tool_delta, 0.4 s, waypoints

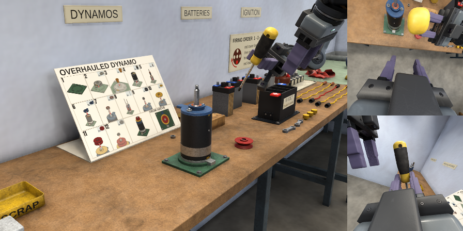R 214 117 848, -61 -12 -79, -63 -53 57, 26. L 280 117 758, -26 86 44, 72 -13 68, 50. Base. Camera 427, 0 30 95, 100 1 0

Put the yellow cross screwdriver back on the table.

R504502500500500500474 L500500500 B500500500
